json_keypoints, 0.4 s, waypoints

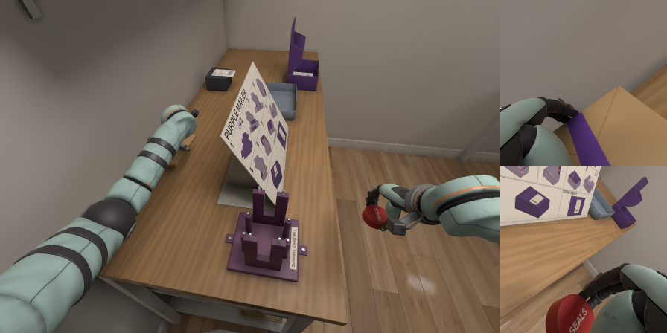R 427 -223 966, 0 0 -100, 99 17 0, 46, tips 11 10 105, 18 68 105, 4 68 105. L 655 374 903, 29 2 -96, -11 -99 -5, 81, tips 13 22 97, 18 -99 98, 4 -99 100. Base. Head 9 40. Camera 131 12 1394, 68 11 -72, 15 -99 -2
{"right": {"points": [427.5, -223.0, 1086.3, 394.8, -228.3, 966.3, 459.8, -217.3, 966.2], "thumb": [11.1, 9.9, 104.7], "index": [17.9, 68.5, 105.3], "middle": [3.8, 68.2, 105.4]}, "left": {"points": [619.8, 371.8, 1017.6, 649.6, 324.1, 900.3, 660.4, 424.0, 905.6], "thumb": [12.9, 21.8, 96.7], "index": [18.1, -98.7, 98.3], "middle": [3.5, -99.1, 99.6]}, "base": [0.0, 0.0, 0.000], "head": [0.150, 0.701]}

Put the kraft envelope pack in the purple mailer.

{"right": {"points": [427.4, -222.7, 1086.3, 402.0, -226.8, 966.3, 452.4, -218.2, 966.2], "thumb": [13.2, 31.8, 100.7], "index": [17.2, 54.7, 103.3], "middle": [4.4, 60.7, 104.1]}, "left": {"points": [565.0, 358.5, 1050.5, 582.1, 305.2, 933.0, 616.4, 399.6, 938.3], "thumb": [11.0, 18.8, 97.7], "index": [17.4, -84.8, 103.2], "middle": [3.5, -88.1, 102.6]}, "base": [0.2, -0.1, 0.000]}
